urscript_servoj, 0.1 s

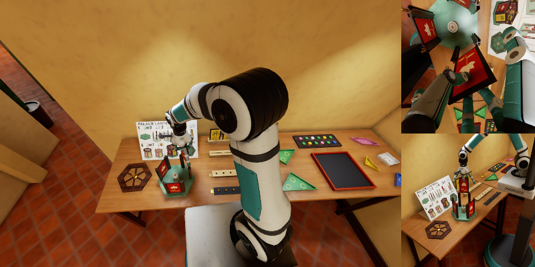R joints -28 21 115 -5 43 93, 488 207 1141, 4 -5 -100, 47 -88 6, 1, tips 0 -6 145, 90 -29 145, 6 8 147, -6 7 148, -95 -31 143. Torso joints 873. Base. Camera 19 178 1816, 64 -9 -76, -13 -99 0
servoj([-0.4813, 0.3608, 2.0125, -0.0919, 0.7587, 1.6249])
rq_move(254)
set_thumb([0.000, -0.006, 0.145])
set_index([0.090, -0.029, 0.145])
set_middle([0.006, 0.008, 0.147])
set_ring([-0.006, 0.007, 0.148])
set_little([-0.095, -0.031, 0.143])
set_torso([0.873])
set_base([0.000, 0.000, 0.0000])

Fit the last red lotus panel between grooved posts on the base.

servoj([-0.4824, 0.3923, 2.0197, -0.0957, 0.7183, 1.6315])
rq_move(242)
set_thumb([0.000, 0.011, 0.133])
set_index([0.089, -0.029, 0.145])
set_middle([-0.009, -0.011, 0.131])
set_ring([0.007, -0.008, 0.135])
